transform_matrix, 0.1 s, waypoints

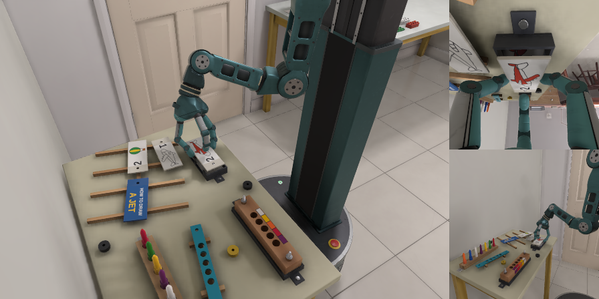R 384 3 49, -2 62 -78, -88 37 31, 46, tips 0 -38 152, 34 20 152, -15 9 147. Base. Camera 654 673 678, -34 -67 -66, -89 46 -1
matrix: -0.481 -0.876 -0.021 0.384 -0.692 0.365 0.622 0.003 -0.538 0.314 -0.782 0.049; gripper: 0.046; thumb: 0.000 -0.038 0.152; index: 0.034 0.020 0.152; middle: -0.015 0.009 0.147
base: 0.000 0.000 0.000

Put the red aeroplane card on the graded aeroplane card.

matrix: -0.481 -0.876 -0.021 0.384 -0.692 0.365 0.622 0.003 -0.538 0.314 -0.782 0.045; gripper: 0.032; thumb: 0.000 -0.022 0.148; index: 0.013 0.010 0.145; middle: -0.014 0.008 0.146
